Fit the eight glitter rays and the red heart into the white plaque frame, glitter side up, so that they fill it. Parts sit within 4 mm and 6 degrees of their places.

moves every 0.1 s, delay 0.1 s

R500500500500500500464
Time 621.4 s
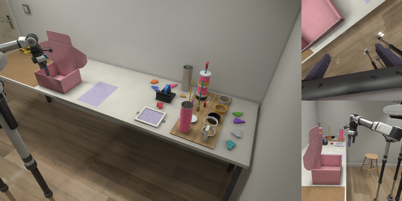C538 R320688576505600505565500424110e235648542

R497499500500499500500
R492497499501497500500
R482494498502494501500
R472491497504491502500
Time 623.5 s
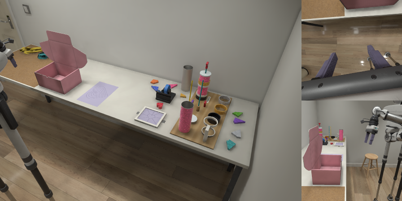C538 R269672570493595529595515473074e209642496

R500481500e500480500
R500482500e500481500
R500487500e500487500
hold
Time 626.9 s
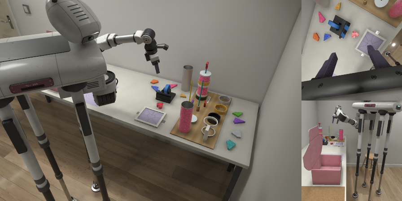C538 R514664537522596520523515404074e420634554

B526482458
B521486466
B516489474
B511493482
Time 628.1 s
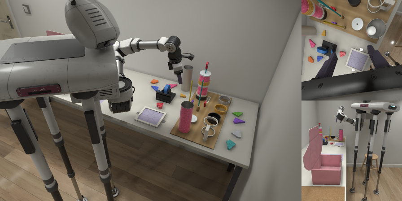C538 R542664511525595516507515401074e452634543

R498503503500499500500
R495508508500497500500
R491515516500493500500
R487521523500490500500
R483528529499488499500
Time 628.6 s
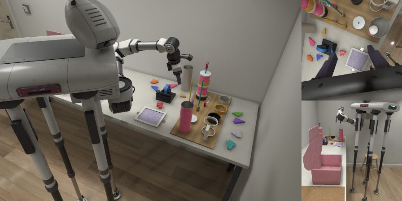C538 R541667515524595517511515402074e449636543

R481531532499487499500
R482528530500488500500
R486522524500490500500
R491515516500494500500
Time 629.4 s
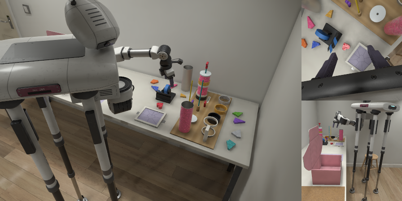C538 R531683532520596521535514407074e434646542

B501500500
B509497499
B522493499
B533490498
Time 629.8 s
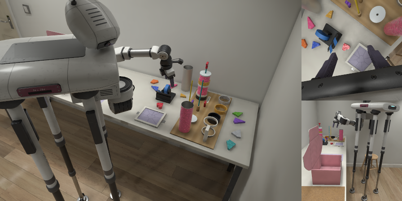C538 R532682531521595521534513407074e435646542

B533490498
B522493498
hold
hold
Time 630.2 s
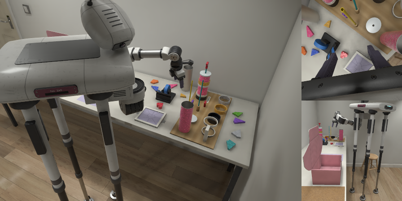C538 R546683529520596521534514407074e448646540

hold
hold
hold
hold
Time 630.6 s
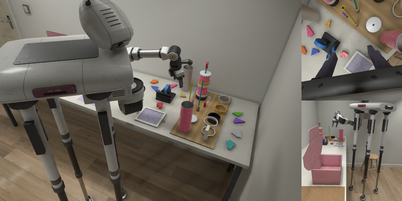C538 R545683529520596521534514407074e448646540

R500500501
R501504505499499501500
R502508510498498501500
R503514521498496501500
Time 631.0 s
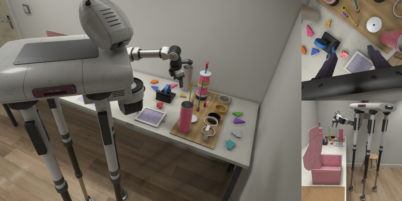C538 R545684531520596521535513407074e448646540

R504520532499494500500
R506527544500492499500
R508531552500490498500
R511533555499489499500
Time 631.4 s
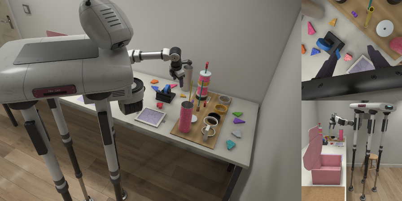C538 R547692545518596521543511411074e448651541

R514533554498489500500
R517535551494490503500
R519538547491491505500
R523542542489493507500
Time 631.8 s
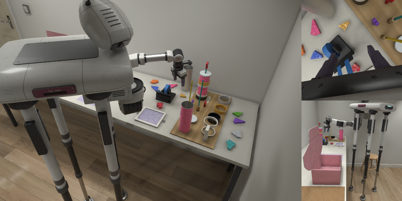C538 R552704564514597519554508417074e455657544

R525546536489496508500
R524549528490499507500
R521550521493501505500
R516546514496502503500
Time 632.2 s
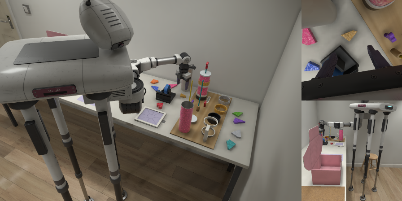C538 R562725581502600503559501420074e475665546

R510539507
R505527503
R502516501500500500500
R501507500
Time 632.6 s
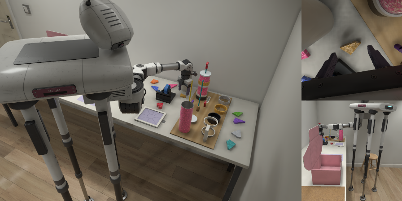C538 R566738584500600500558500419074e485673545

hold
hold
hold
R500505501
R500510502
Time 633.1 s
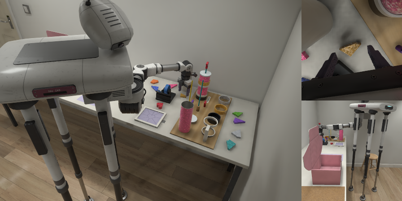C538 R566740584500600500558500419074e485674545

R500514502
R500513501
R499511500
R500507500
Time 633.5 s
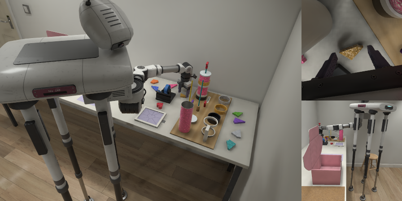C538 R566745584500600500558500419074e486676545

R500504501
hold
hold
hold
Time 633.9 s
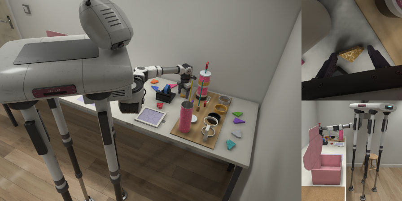C538 R566747584500600500558500419074e486677544

R499501499
R498502499
R497503499
hold
hold
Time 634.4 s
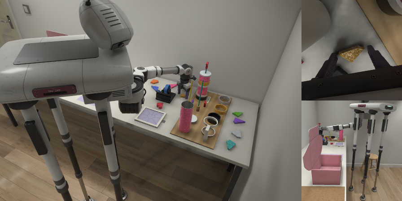C538 R565748584500600500558500419074e485677544

hold
R500500500500500500482
hold
hold
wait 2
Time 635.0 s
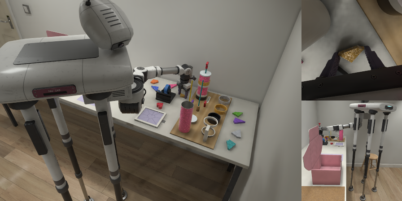C538 R565748584500600500558500419060e485677544

hold
R500500500500501500495
Re501493501
Re503488502
R500498500e502483502
R500492500500499500500e499488501
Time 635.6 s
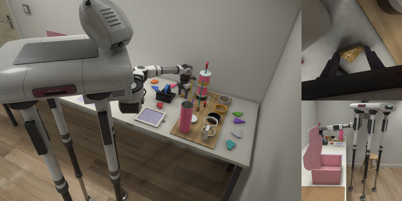C538 R565748584500600500557500418060e486675545

R499482499501501500500e494488501
R494471498501505499500
R488463495503511498500
R480458491505517497500
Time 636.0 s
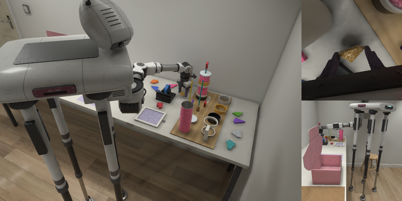C538 R564741584501600501555501417060e483669546

R476458486509522496500
R472461483512525496500
R472466479513527496500
R471472476514529498500
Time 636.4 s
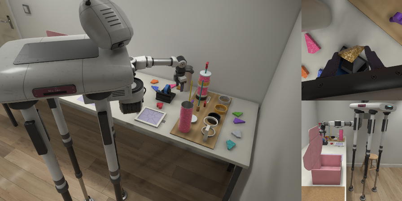C538 R555725578507599512530510405060e465659545

R470479473514529500500
R469486470513529503500
R469494466509529505500
R469502464504529508500
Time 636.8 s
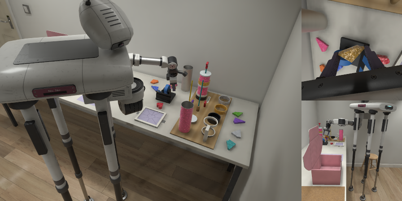C538 R542716567516595527490529405060e445650540

R468510463499529511500
R468516463495529513500
R469521462492528513500
R469525464490528512500
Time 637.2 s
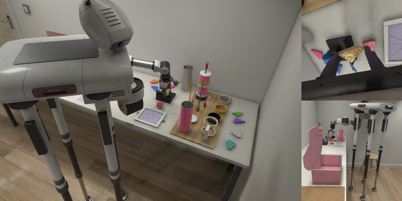C538 R529719552513597523449526418060e434647534

R470528466490527511500e486509494
R472530469491526509500
R476529473492524507500e492499496
R480526480494520504500e499487497
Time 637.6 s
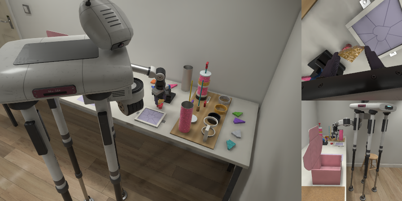C538 R517730538504600507419507442060e428650532

R485521486496515502500e502486498
R491515492498509501500
R495510496499505501500
hold
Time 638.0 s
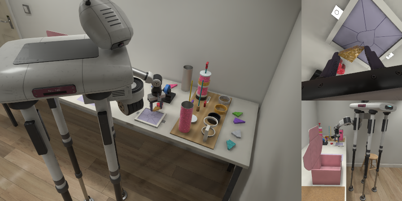C538 R511739532500600500408500461060e428646531

hold
hold
R500503501
R499505501501500499500
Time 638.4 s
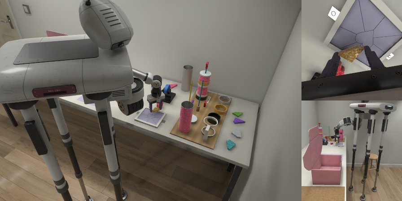C538 R510740532500600500407500463060e428646531

R499506501
R499504500
R500505500
R500507500
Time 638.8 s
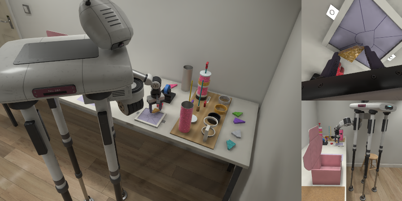C538 R510742532501600501407501463060e427648531

R500508500
R500507501
R500504501
R500502501
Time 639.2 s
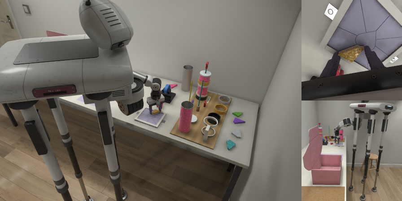C538 R510745532501600501407501463060e428649531

R501501501
hold
R500501500
R500502500
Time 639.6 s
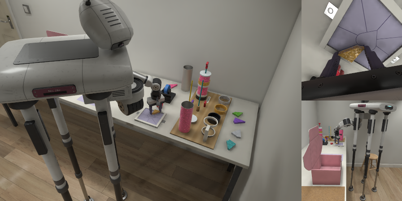C538 R510746532501600501407501463060e428650532

R500502500
hold
hold
R500501500500500500510
R500501500500500500507
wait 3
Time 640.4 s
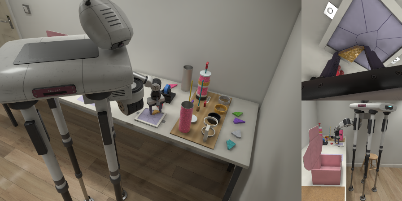C538 R510746532501600501407501463060e428650532

hold
hold
hold
R500497500
R501491501
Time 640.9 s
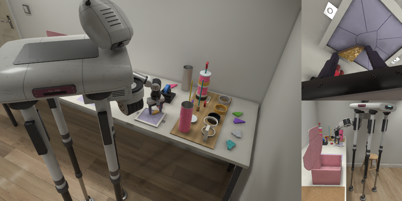C538 R510746532501600501407501463067e428650532

R503480500501499500500
R506468498501498499500
R515459495502496498500
R528454491503494497500
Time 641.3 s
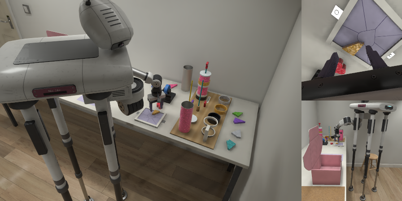C538 R512736532502600502408502461067e428645531

R539454488504492495500
R546457487505491494500
R550462486505490492500
R553466486505489491500e536502517
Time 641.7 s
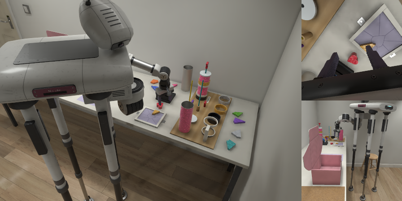C538 R528718527508599509413511451067e436636532

R556470487504489490500e539511519
R558474487503488490500
R560478489501488490500
R561482489499487491500
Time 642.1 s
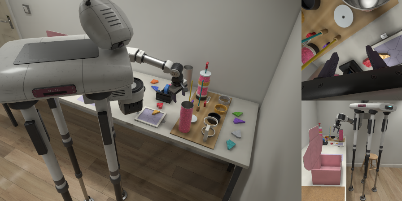C538 R551706521519597516425525439067e452636539

R561487490498486491500
R561492492497485492500
R561496494495485492500
R561500496494484493500
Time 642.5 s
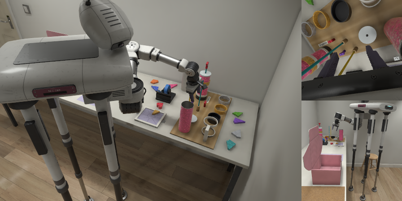C538 R576701518527595517442530424067e475635542

R560504498494483494500
R559508500493482495500
R558512503493481495500
R556516505493480496500
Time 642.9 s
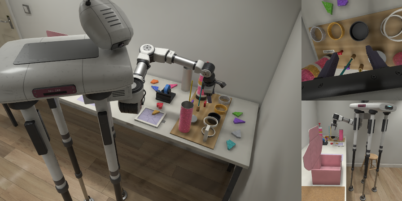C538 R600703517530594515465526410067e497639540

R554519507494480496500
R552522509494479496500
R551524511494479496500
R549526512495478496500
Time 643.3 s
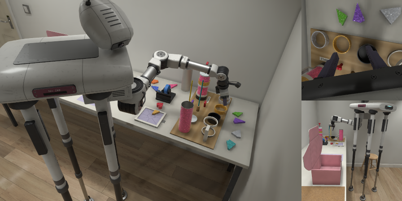C538 R622710519531594515493518402067e516646535

R547529513495478495500
R545532515495478495500
R542535516495479495500
R538536516495480495500
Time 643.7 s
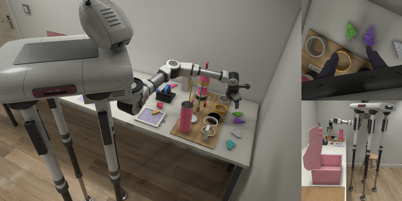C538 R642721524531594516524509403067e533656525

R530536514496483495500
R522533512497487496500
R513527509498491497500
R506519506
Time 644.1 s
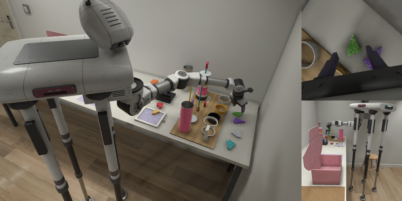C538 R654735529533593517545501411067e545667513

R502511503
hold
R500502501
R500501501500499500500
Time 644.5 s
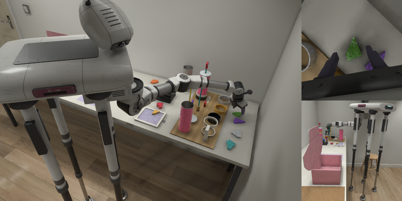C538 R655739530533593518547500412067e547671511

hold
hold
R501505500500501500490
R501510501
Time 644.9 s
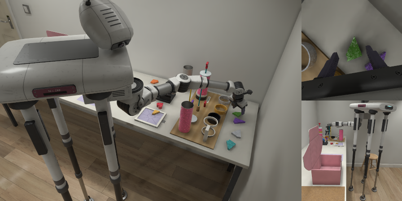C538 R655739530533593518548500412067e547671510

R502514501
R501514501
R501512499
R500508500
